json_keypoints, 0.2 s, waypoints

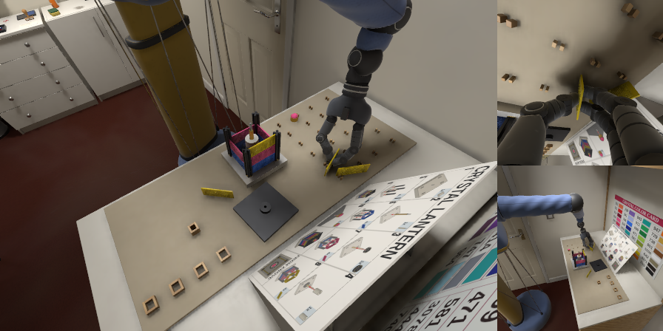R 856 -195 922, 11 -43 -90, 99 9 8, 0, tips 0 -11 175, 15 9 177, -15 9 178. Base. Camera 952 -676 1472, -41 45 -79, 80 60 -7
{"arm": {"points": [843.2, -144.2, 1029.9, 846.4, -196.4, 921.4, 866.2, -194.6, 923.0], "thumb": [0.0, -11.0, 175.4], "index": [15.2, 8.9, 177.3], "middle": [-15.2, 8.5, 177.5]}, "base": [0.0, 0.0, 0.000]}

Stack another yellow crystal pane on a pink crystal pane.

{"arm": {"points": [843.1, -144.3, 1043.0, 846.3, -196.5, 934.5, 866.1, -194.7, 936.1], "thumb": [0.0, 10.5, 164.3], "index": [15.2, -6.6, 170.3], "middle": [-15.2, -7.2, 170.4]}, "base": [-0.5, -0.7, 0.000]}
